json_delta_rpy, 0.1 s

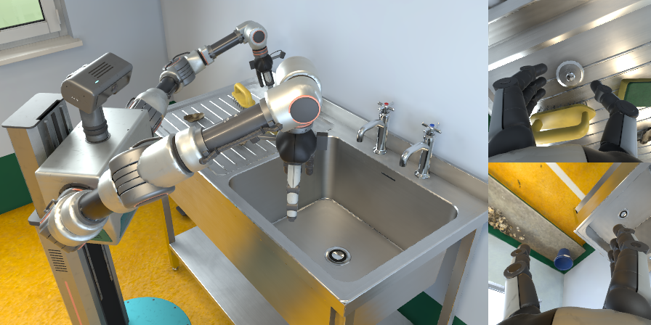R 614 -270 632, 0 0 -100, 0 100 0, 126, tips 0 -75 145, 23 74 147, 0 74 147, -23 74 147. L 420 761 355, 20 6 -98, 34 -94 1, 71, tips 0 44 145, 23 -42 146, 0 -45 147, -23 -48 147. Base. Camera 671 -1049 1231, -17 81 -56, 98 17 -4

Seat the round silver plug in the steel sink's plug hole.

{"left": {"position": {"x": -0.4, "y": -2.0, "z": -8.0}, "rotation": {"roll": 0.0, "pitch": 0.0, "yaw": -1.5}, "grip": 0.46, "thumb": {"thumb_x": 0.0, "thumb_y": -5.0, "thumb_z": 0.0}, "index": {"index_x": 0.0, "index_y": 6.4, "index_z": -0.1}, "middle": {"middle_x": 0.0, "middle_y": 5.4, "middle_z": 0.1}, "ring": {"ring_x": 0.0, "ring_y": 5.5, "ring_z": 0.0}}}
